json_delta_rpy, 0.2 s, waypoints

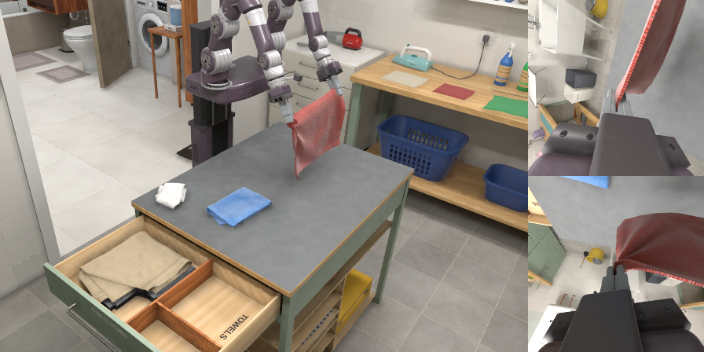R 490 -261 1185, 52 -8 -85, -24 94 -24, 5. L 493 83 1188, 63 -15 -76, -78 -8 -62, 7. Base. Camera 1362 -1584 1911, -51 69 -52, 79 61 4

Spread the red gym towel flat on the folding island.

{"right": {"position": {"x": -0.3, "y": -0.4, "z": 0.1}, "grip": 0.07}, "left": {"position": {"x": -0.1, "y": 0.3, "z": 0.2}, "rotation": {"roll": 0.0, "pitch": -0.1, "yaw": 0.0}, "grip": 0.00}}
